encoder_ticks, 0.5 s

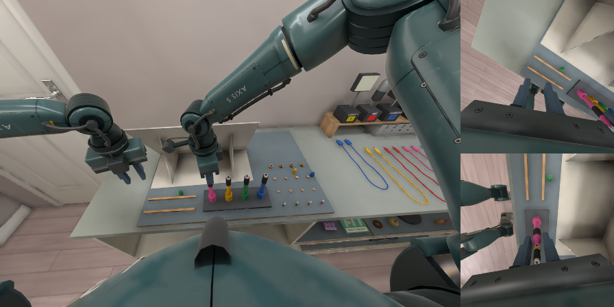R joints 124 -6 -132 96 -51 50 151, 396 38 167, 0 0 -100, 98 22 0, 23. L joints 116 56 -121 121 -85 77 -100, 391 247 193, 3 5 -100, 33 -94 -4, 29. Torso joints 407. Base. Head -4 46. Camera 110 -6 557, 70 -5 -71, -8 -100 0
3455,1984,549,3142,1471,2611,3767,23,3365,2689,675,3423,1080,2926,907,29,407,0,0,2048,1998,2566

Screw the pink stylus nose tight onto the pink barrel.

3383,2043,633,3141,1353,2693,3186,23,3367,2690,676,3423,1082,2928,906,29,405,0,0,2048,1999,2566
